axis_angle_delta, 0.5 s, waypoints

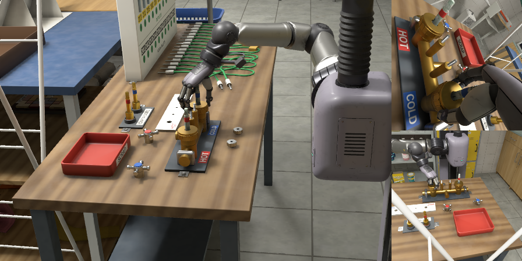R 423 -221 880, -1 0 -100, 81 59 -1, 46, tips 11 10 105, 20 68 105, 5 69 105, -8 36 47. Base. Camera 169 1146 1495, 17 -88 -44, -99 -16 -6

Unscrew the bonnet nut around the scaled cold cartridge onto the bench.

position: 0.0 0.0 0.4; rotation: 0.04 -0.03 -1.00 2.6; gripper: 5.4; thumb: 0.0 -0.4 0.0; index: 0.0 0.5 0.0; middle: 0.0 0.4 0.0; ring: 0.0 -0.1 0.1
base: 0.0 0.0 0.0
